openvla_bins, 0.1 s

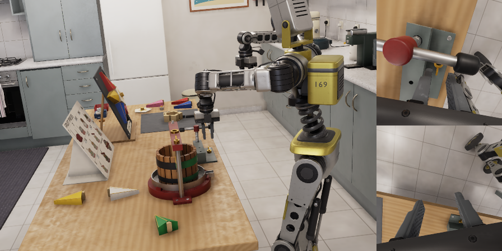R 288 -220 2287, 8 95 29, 53 21 -82, 52. L 93 49 2156, 8 95 29, 99 -10 6, 25. Base. Camera 776, -8 -95 -29

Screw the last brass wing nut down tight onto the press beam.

128 128 128 128 128 128 120 128 137 130 128 128 128 57 128 128 128
